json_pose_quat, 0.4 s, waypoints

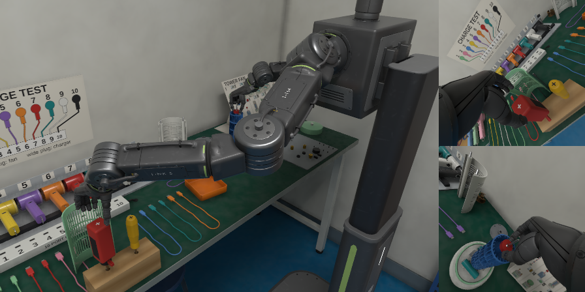R 548 -54 1024, 1 1 -100, 98 22 1, 10, tips 13 24 105, 14 55 105, 5 38 58, -9 34 52, -18 33 47. L 281 707 1053, -1 9 -100, -100 4 1, 61, tips 13 -3 104, 18 -76 105, 4 -76 106, -10 -76 102, -23 -75 92. Base. Camera -360 953 1582, 62 -62 -48, -70 -72 2
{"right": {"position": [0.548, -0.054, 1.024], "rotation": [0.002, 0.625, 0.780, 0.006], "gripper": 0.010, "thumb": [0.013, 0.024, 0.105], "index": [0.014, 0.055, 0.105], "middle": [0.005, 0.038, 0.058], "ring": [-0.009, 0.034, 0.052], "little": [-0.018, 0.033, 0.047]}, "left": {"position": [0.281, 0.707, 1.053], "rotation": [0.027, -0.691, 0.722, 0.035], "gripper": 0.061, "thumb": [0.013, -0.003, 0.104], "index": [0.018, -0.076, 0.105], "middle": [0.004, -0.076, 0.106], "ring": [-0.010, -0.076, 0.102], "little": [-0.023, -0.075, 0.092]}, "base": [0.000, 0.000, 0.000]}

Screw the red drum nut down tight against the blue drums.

{"right": {"gripper": 0.018, "thumb": [0.011, 0.018, 0.105], "index": [0.015, 0.059, 0.106]}, "left": {"position": [0.280, 0.707, 1.053], "thumb": [0.013, -0.002, 0.105], "index": [0.018, -0.076, 0.106], "middle": [0.004, -0.077, 0.106], "ring": [-0.010, -0.077, 0.102], "little": [-0.023, -0.077, 0.091]}}
